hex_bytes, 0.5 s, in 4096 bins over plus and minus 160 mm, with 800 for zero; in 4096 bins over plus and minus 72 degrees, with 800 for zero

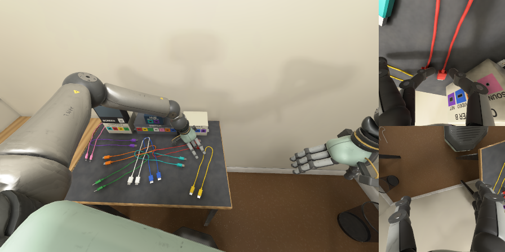R 413 423 195, 0 100 0, -97 0 26, 126, tips 0 -75 145, 23 74 147, 0 74 147, -23 74 147. L 21 678 482, 30 94 18, -42 -4 91, 27, tips 0 23 145, 23 -102 129, 0 -21 147, -23 -102 129. Base. Camera 699, 0 75 67, 100 0 0

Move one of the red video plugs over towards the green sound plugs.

7FE7F9803800800800000800800800800800800800800800800800800759817853800800800C85800800800800800800800800800800800800800800800
